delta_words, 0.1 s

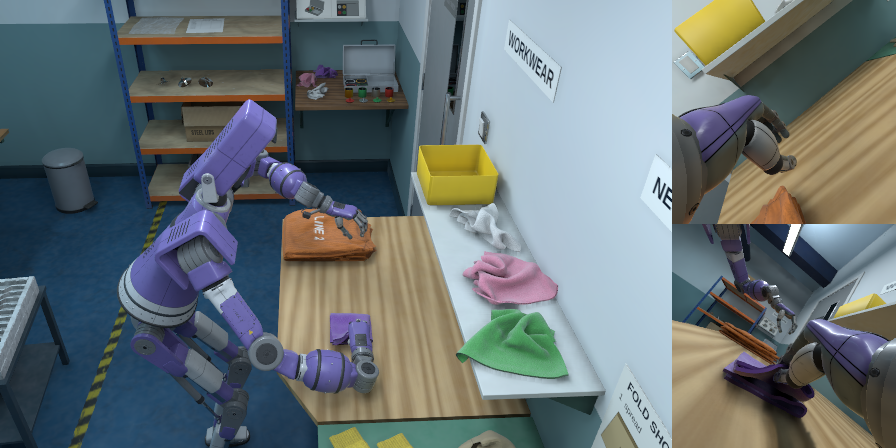R 64 1314 1350, -4 60 80, -3 -80 60, 0, tips 16 36 125, 21 52 126, 3 49 126, -13 47 122. L 77 1184 1693, 41 91 -8, -89 42 18, 31, tips 15 -24 124, 21 -70 125, 4 -69 125, -13 -70 122. Base. Camera 2141, 0 56 83, 100 -1 0

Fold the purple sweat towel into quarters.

R left 1 down 1 away 8t506544475i497472486m503486492r500500500 L close 1t500501500i500500500m500500500r500501500
